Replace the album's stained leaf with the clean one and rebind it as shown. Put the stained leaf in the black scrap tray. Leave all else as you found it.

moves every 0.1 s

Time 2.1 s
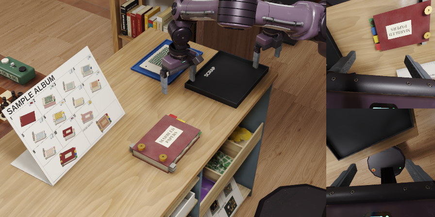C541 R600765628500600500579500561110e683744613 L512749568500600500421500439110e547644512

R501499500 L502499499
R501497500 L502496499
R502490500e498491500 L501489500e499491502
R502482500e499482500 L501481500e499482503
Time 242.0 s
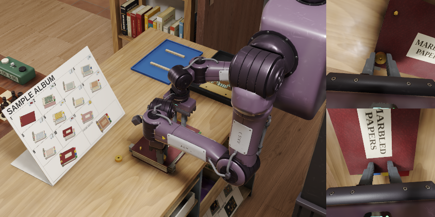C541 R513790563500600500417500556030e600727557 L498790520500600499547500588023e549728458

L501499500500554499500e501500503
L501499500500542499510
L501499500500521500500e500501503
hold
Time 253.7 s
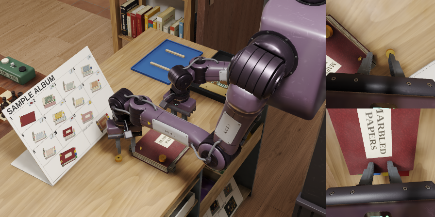C541 R513790563500600500417500556030e600727557 L468787527501600500401501485036e538726471

L496502501499445500500
L497503501499445500500
L497503501500446501500
L497502501500446501500
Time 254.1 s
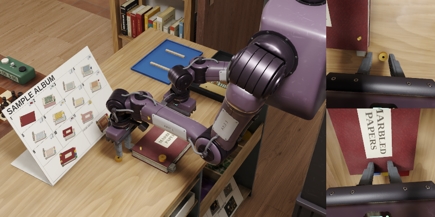C541 R513790563500600500417500556030e600727557 L465788528501600500445500417036e536725475

L498502500499446500500
L498502501499446500500
L498503500500445500500
L498502501500446500500
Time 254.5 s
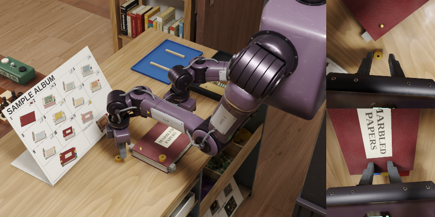C541 R513790563500600500417500556030e600727557 L464790528501600500535500406036e535723482

L498502500499446500500e495494513
L498503500499446500500e496497505
L497503500499445501500e497498503
L498502501500445501500e497498504
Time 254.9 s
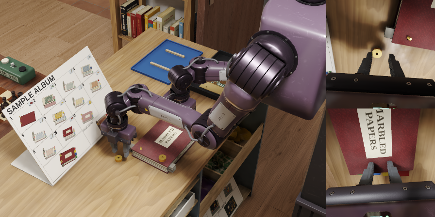C541 R513790563500600500417500556030e600727557 L463791528501600500588499453036e533721485

L498502501500446500500e497498504
L498502500500446500500e497498503
L498502500500448501500e497498502
L498502500500453501500e497498502
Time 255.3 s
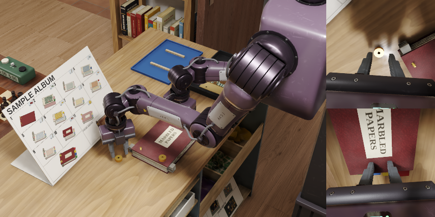C541 R513790563500600500417500556030e600727557 L461792529501600500591500542036e533721486

L499501500500462500500e497498502
L499500500500474500500e497499501
L500500500500485500500
L500500500500494500500
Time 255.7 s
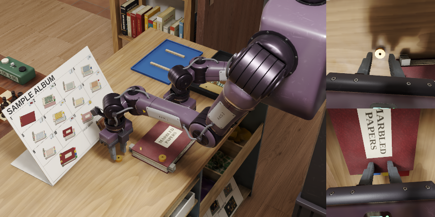C541 R513790563500600500417500556030e600727557 L460793529501600500565500576036e532720486

hold
hold
hold
L501506499e500500499
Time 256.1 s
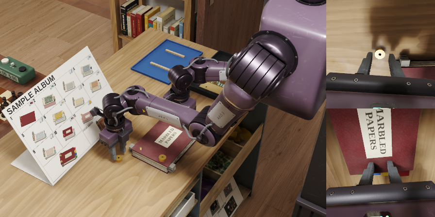C541 R513790563500600500417500556030e600727557 L460793529501600500564500576036e532720487

L501512499e500501498
L501513498e499500500
L500510499e498499501
L501506500
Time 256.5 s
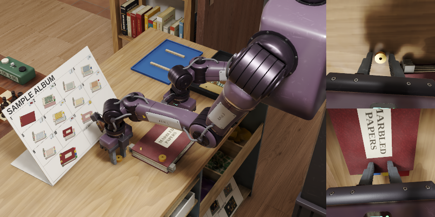C541 R513790563500600500417500556030e600727557 L460799528501600500564500576036e532721486

L501501500
hold
L501499500500500500464
hold
hold
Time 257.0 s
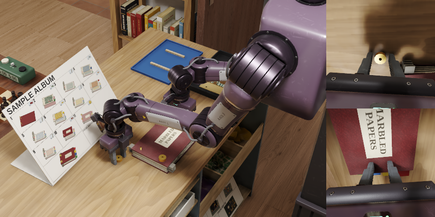C541 R513790563500600500417500556030e600727557 L460799529501600500564500576030e532720486

hold
hold
hold
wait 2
L501491500
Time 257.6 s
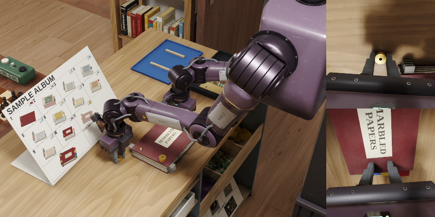C541 R513790563500600500417500556030e600727557 L460799529501600500564500576023e532720486

L501481500
L503472500500499501500
L509467501500497500500
L521466503499494500500
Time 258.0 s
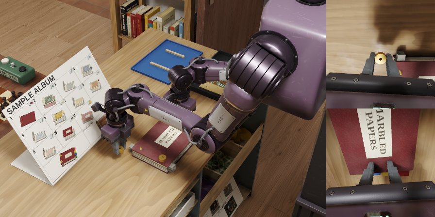C541 R513790563500600500417500556030e600727557 L463786529500600500562500579023e533722482

L531470506499492500500
L535476507500491499500
L532481506500492499500
L524487504500494499500
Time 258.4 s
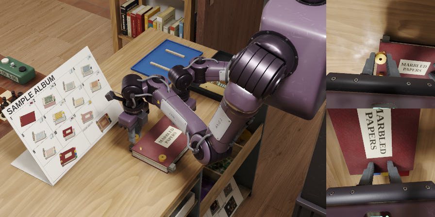C541 R513790563500600500417500556030e600727557 L477776532500600500552500585023e533725472

L516492503500496499500
L509496502
L503498500
hold
hold
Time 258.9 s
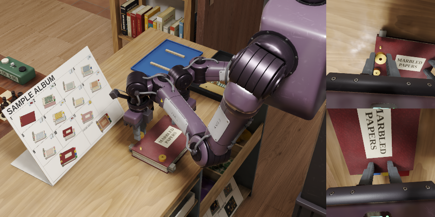C541 R513790563500600500417500556030e600727557 L480775533501600500550500587023e531725470

L501507499
L501516499
L501520499
L500520500
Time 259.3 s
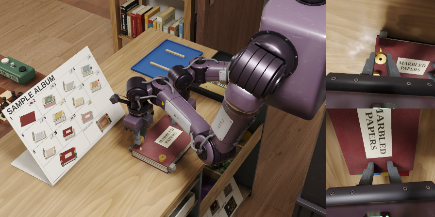C541 R513790563500600500417500556030e600727557 L480780533501600500550499587023e536725473

L501516500
L501511500
L501507499
L501505499
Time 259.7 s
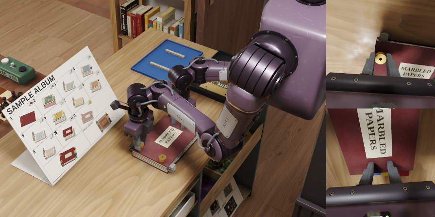C541 R513790563500600500417500556030e600727557 L479786533501600500550500587023e540725477

L501505500
L501506500
L501503500
hold
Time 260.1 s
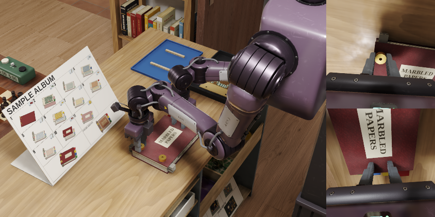C541 R513790563500600500417500556030e600727557 L480789533501600500550500587023e542725478

hold
L500501499500523500500e500502492
L500501499500546500500
L500501499500554500500
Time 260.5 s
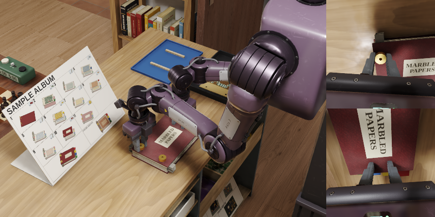C541 R513790563500600500417500556030e600727557 L480789533501600500576500565023e542726475

L500501499500555500500
L500501499501556500500
L500501499501556500500
L500501499500555500500
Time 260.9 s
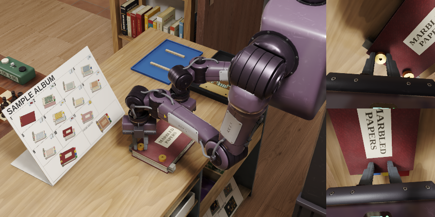C541 R513790563500600500417500556030e600727557 L480789533500600500600500498023e543727471

L500501499500555500500
L500501499500556500500
L500501499500556500500
L500501499500555500500
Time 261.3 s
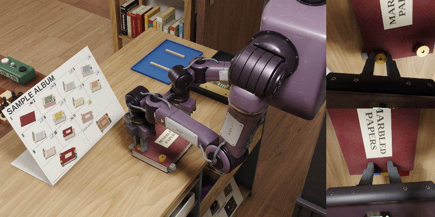C541 R513790563500600500417500556030e600727557 L480789533500600500557500418023e543727468

L500501499500555500500
L500501499500555499500
L500501499500556499500
L500501499500556500500
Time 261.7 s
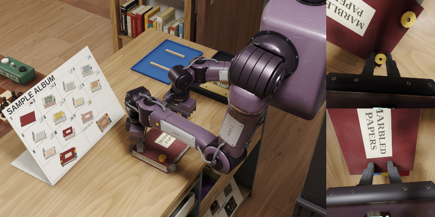C541 R513790563500600500417500556030e600727557 L480789533501600500478500402023e541727468

L500501499500556500500
L500501499500555500500e486497504
L500501499500555500500
L500501499500555500500
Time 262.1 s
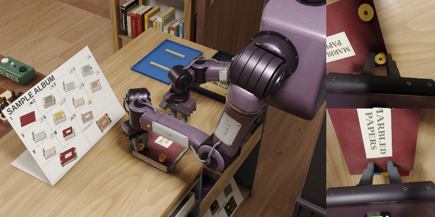C541 R513790563500600500417500556030e600727557 L480789533500600500413500451023e537726469

L500501500500555500500
L500501500500556500500
L500501500500556499500
L500501499500556499500
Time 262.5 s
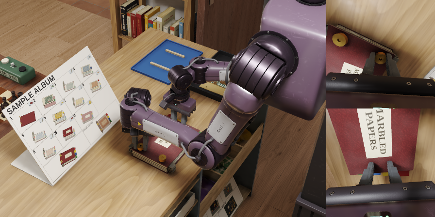C541 R513790563500600500417500556030e600727557 L480789533500600499405500531023e530724470

L501501499500555500500e486495499
L501501499500555500500e496499499
L501501499500556499500e499499500
L501501499500556499500e499499500
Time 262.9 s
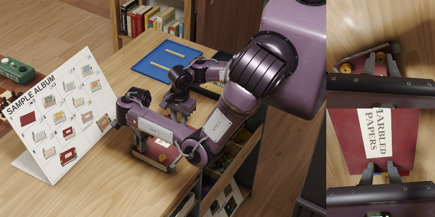C541 R513790563500600500417500556030e600727557 L480789533500600499460501591023e527723469

L501501499501555500500e499500500
L501501499500555500500e499500501
L501501499500556499500e496498501
L501501499500556499500e495498500
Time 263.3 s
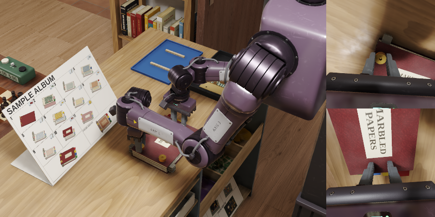C541 R513790563500600500417500556030e600727557 L480789533500600500541500591023e527723469

L501501499500552500510e497499500
L501501499500532500500
L501501499500511499500
hold
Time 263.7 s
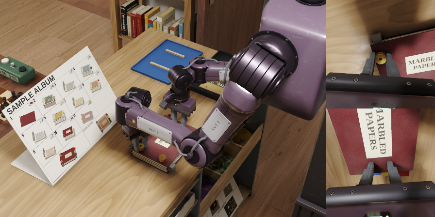C541 R513790563500600500417500556030e600727557 L480789533501600500579500561026e526723469

hold
L500499499
L500499499500496501500
L501499500500477501500
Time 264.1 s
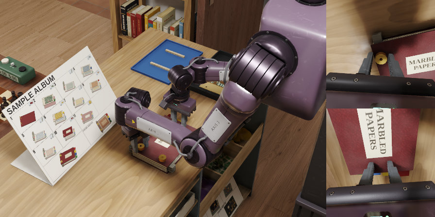C541 R513790563500600500417500556030e600727557 L479789533501600500578500563033e526723469

L501499500500457500500
L501499500500447500500
L501499500500445500500
L501499500499446501500
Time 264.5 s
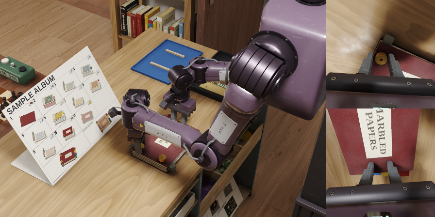C541 R513790563500600500417500556030e600727557 L479789533501600500515500599033e534725469

L501499500499446501500
L501499500500446501500
L501500500500446500500
L501500500500446500500
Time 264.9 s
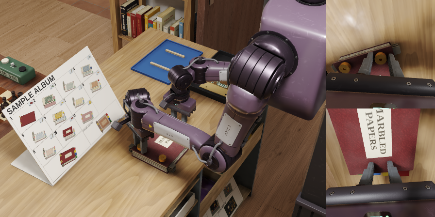C541 R513790563500600500417500556030e600727557 L479789533501600500437501577033e539727469

L501499500499446501500
L501499500499446501500
L501500499500446500500
L501500499500446500500
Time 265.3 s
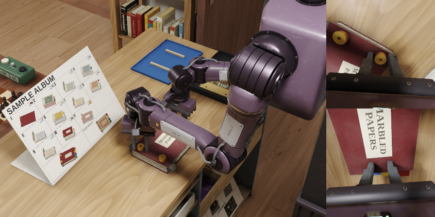C541 R513790563500600500417500556030e600727557 L480789533501600500400501505033e542727468

L501499500499446501500
L501499500499445501500
L500499500500445500500
L500500500500446500500
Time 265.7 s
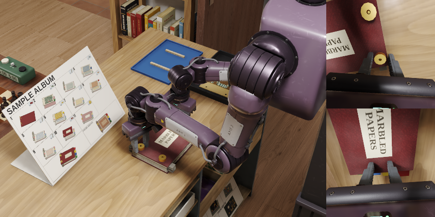C541 R513790563500600500417500556030e600727557 L480789533500600500423500437033e543727469

L501500500499446500500
L501499500499446500500e497497512
L501499500500446501500
L501500500500446501500
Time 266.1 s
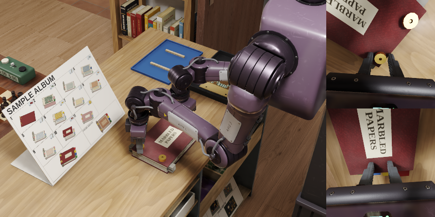C541 R513790563500600500417500556030e600727557 L479789533501600500494500400033e543726473

L500499500499446500500
L500499499499446500500
L501499499500446500500
L501499499500445500500e499497511
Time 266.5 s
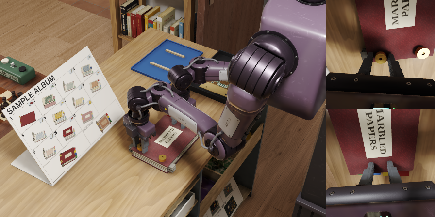C541 R513790563500600500417500556030e600727557 L479789533501600500577500437033e542725479

L501499500499446500500e498499503
L500500499499446500500e498499503
L501499499500446500500e499499504
L501499500500446500500e499500502
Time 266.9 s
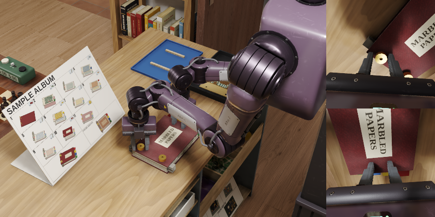C541 R513790563500600500417500556030e600727557 L479789533501600500599499514033e542724480

L501499500499445500500e499499501
L501500500499445500500e499499501
L501500500500449501500e500500501
L501500499500468501500
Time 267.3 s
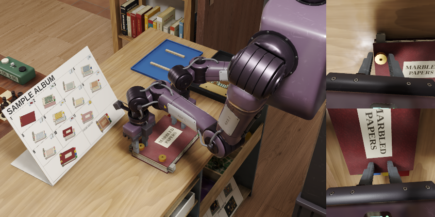C541 R513790563500600500417500556030e600727557 L479789533501600500565500576033e542725480

L501499499500489500500
hold
hold
L501499500500500500467
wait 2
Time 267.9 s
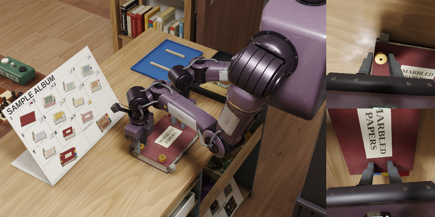C541 R513790563500600500417500556030e600727557 L480789533501600500549500587033e542725480

hold
hold
hold
L500499499500513500500
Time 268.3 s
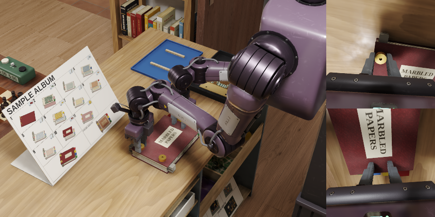C541 R513790563500600500417500556030e600727557 L480789533501600500549500587025e542725480

L500499499500535500500
L500499499500550500500
L500499499500554500500
L500499499501555500500
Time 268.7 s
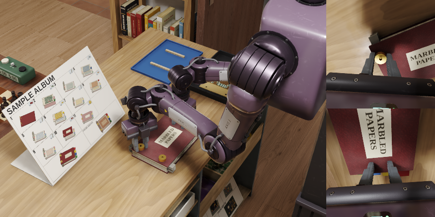C541 R513790563500600500417500556030e600727557 L480789533501600500588500548025e542726475

L500499499501556500500
L500499499500556500500
L500499499500555500500
L500499500500555500500
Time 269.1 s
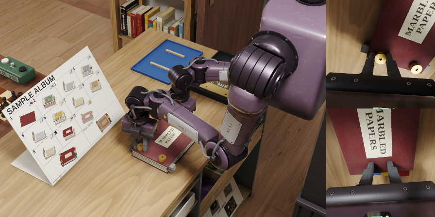C541 R513790563500600500417500556030e600727557 L480789533500600500591499458025e543727471

L501499499500555500500
L501499499500555500500
L501499499500555499500
L501499499500555499500
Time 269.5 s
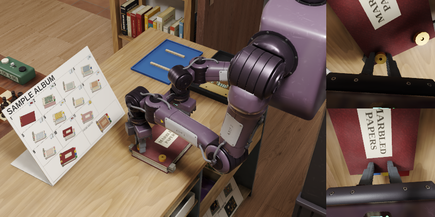C541 R513790563500600500417500556030e600727557 L480789533500600499529499404025e543727468

L501499499500555500500
L501499499501555500500
L501499499501555500500
L501499499500554500500e488497503
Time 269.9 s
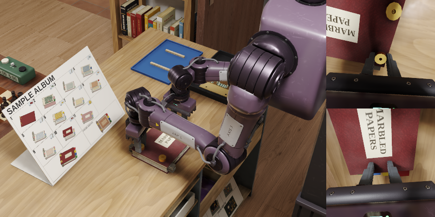C541 R513790563500600500417500556030e600727557 L480789533500600500458500409025e541727468

L501500499500554500500
L501500499500555499500
L500500499500555499500
L500500499500555500500
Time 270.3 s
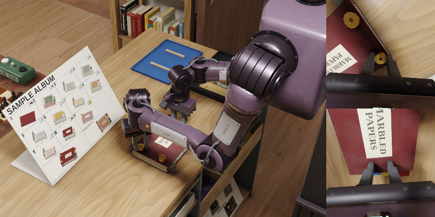C541 R513790563500600500417500556030e600727557 L480789533500600500404500470025e536726469

L500500499500555500500
L500500499500555500500
L500500499500554500500
L500500499500555500500e483494500
